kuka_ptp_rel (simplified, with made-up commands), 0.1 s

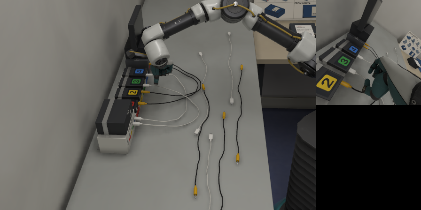R joints -26 131 64 -76 85 -59, 447 -609 928, 6 -8 -100, -67 -74 2, 8, tips 18 30 106, 18 64 108, 6 44 75, -10 40 66, -21 39 60. Torso joints 193. Base. Camera 1075 524 1815, -38 -69 -62, -84 53 -8

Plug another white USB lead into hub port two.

PTP_REL {A1 3.84, A2 -0.80, A3 6.21, A4 -3.00, A5 -0.98, A6 -1.27}
GRIP(8.9)
